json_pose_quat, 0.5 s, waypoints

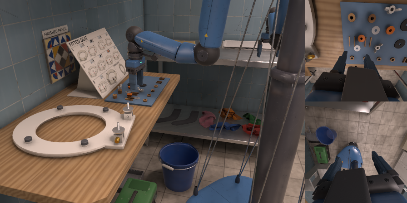R 270 -442 112, 0 0 -100, -57 -82 0, 94. L 385 370 80, -1 1 -100, 51 -86 -1, 54. Base. Camera -577 928 509, 75 -50 -42, -56 -83 -2
{"right": {"position": [0.270, -0.442, 0.112], "rotation": [0.001, 0.955, -0.297, 0.001], "gripper": 0.094}, "left": {"position": [0.385, 0.370, 0.080], "rotation": [0.003, -0.964, -0.265, 0.002], "gripper": 0.054}, "base": [0.000, 0.000, 0.000]}

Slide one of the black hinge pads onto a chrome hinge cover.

{"left": {"position": [0.513, 0.261, 0.043], "rotation": [0.001, -0.964, -0.265, -0.001]}}
